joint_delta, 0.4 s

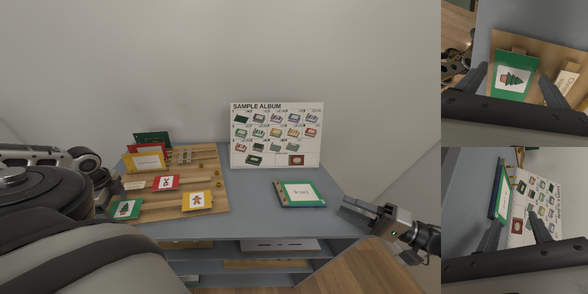R joints 73 24 -125 39 27 70 132, 567 -103 67, 11 98 -19, -17 20 96, 50. L joints 68 129 -109 124 81 -53 -49, 110 500 42, -1 0 -100, 70 72 -1, 92. Torso joints 467. Base. Camera 109 54 504, 63 49 -60, 62 -79 0

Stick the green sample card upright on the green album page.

R498499500497500501500500 L513492478493486507506500 T501
